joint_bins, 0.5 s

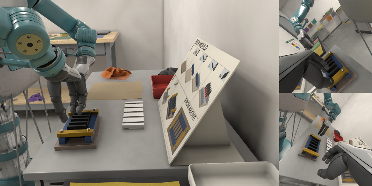R joints 46 81 -63 117 102 -46 -48, 357 -299 151, 0 0 -100, 34 94 0, 30, tips 15 24 125, 21 69 125, 4 69 126. L joints 50 25 -77 109 59 -51 -15, 329 -57 101, 2 -13 -99, -2 99 -13, 27, tips 14 -20 124, 21 -62 125, 4 -62 125. Torso joints 372. Base. Camera 526 -827 383, 0 94 -34, 100 -1 -3

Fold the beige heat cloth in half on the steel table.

128 129 128 127 130 128 126 79 128 128 128 128 128 128 128 128 128 128 127 128 128 127 127 129 72 128 128 128 128 128 128 128 128 128 128 133 203 128
